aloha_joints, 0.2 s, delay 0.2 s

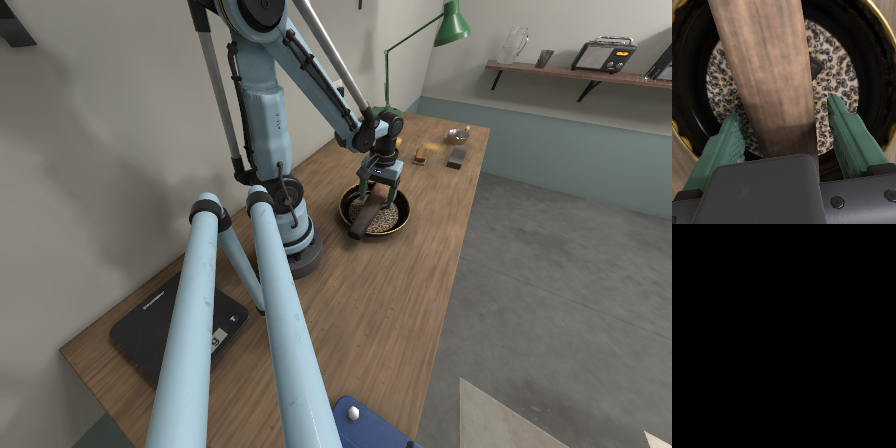R joints -20 4 141 0 90 -28, 261 94 51, 0 0 -100, 73 -68 0, 72. Camera 21 -362 468, 18 67 -72, 97 -26 0
[-0.342, 0.078, 2.459, 0.003, 1.569, -0.482, 0.76]

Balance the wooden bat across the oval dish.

[-0.342, -0.095, 2.207, 0.003, 1.569, -0.482, 1.00]
